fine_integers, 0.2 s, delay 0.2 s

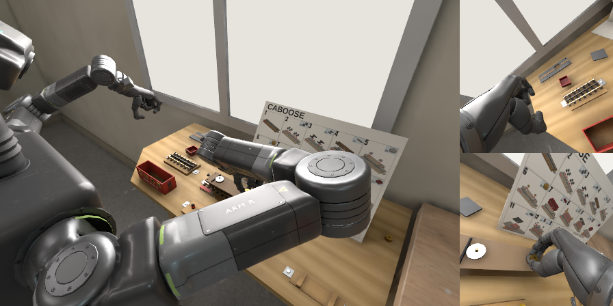R 462 -129 76, 0 0 -100, 94 -35 -1, 9, tips 15 34 124, 24 57 125, 6 59 125, -10 42 56, -22 42 51. L 449 326 198, 0 0 -100, -100 0 0, 23, tips 17 -20 106, 17 -74 107, 6 -44 74, -10 -40 66, -21 -39 59. Base. Camera 26 -451 586, 62 55 -56, 65 -76 -3
46203,-12948,7636,-25804,-17821,18,906,1547,3377,12418,2359,5715,12512,595,5851,12512,-1029,4177,5591,-2188,4206,5055,44930,32616,19848,22202,-22212,52,2338,1667,-2037,10648,1662,-7372,10731,636,-4380,7414,-968,-4020,6625,-2120,-3904,5941,0,0,0

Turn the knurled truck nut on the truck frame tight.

46234,-12887,7577,-30252,-8371,118,764,1589,3310,12423,2360,5770,12566,595,5849,12510,-1028,4134,5539,-2135,4167,5101,44941,32682,19722,22206,-22208,35,2361,1618,-1981,10655,1660,-7377,10726,637,-4375,7367,-977,-4046,6565,-2098,-3902,5938,-3,-16,1
